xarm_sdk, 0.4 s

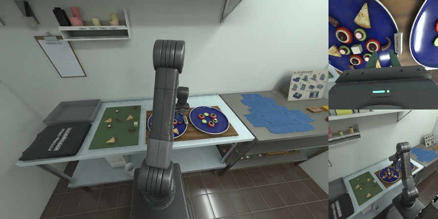R 501 -208 95, 0 0 -100, -8 -100 0, 35. Base. Head -7 42. Camera -85 -11 718, 74 -9 -67, -12 -99 0
arm.set_servo_cartesian([501.5, -207.8, 94.9, 179.7, 0.1, -4.8])
arm.set_gripper_position(272)
base.move(0.0, 0.0, 0.0)
head.move(-6.9, 42.0)

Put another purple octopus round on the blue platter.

arm.set_servo_cartesian([509.2, -89.9, 95.3, 180.1, 0.1, -4.7])
base.move(0.0, 0.1, 0.0)
head.move(-6.8, 42.0)
